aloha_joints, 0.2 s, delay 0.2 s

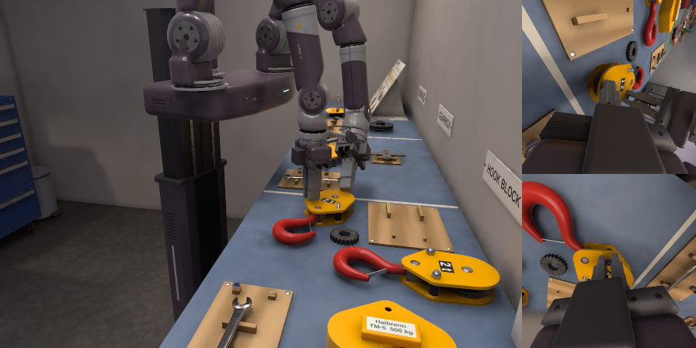R joints -15 4 83 81 -2 11 148, 317 -122 952, 1 -1 -100, -76 65 -1, 12. L joints -12 26 84 61 106 48 -97, 372 -37 952, 15 -76 -63, -19 -65 73, 0. Torso joints 879. Base. Camera 636 -892 1301, -48 81 -34, 86 50 -2
[-0.203, 0.458, 1.467, 1.063, 1.848, 0.832, -1.700, 0.00, -0.263, 0.077, 1.444, 1.411, -0.040, 0.200, 2.585, 0.13, 0.879, 0.000, 0.000, 0.000]

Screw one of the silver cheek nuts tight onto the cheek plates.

[-0.208, 0.465, 1.467, 1.058, 1.854, 0.826, -1.700, 0.00, -0.260, 0.073, 1.449, 1.413, -0.035, 0.191, 2.672, 0.00, 0.878, 0.000, 0.000, 0.000]
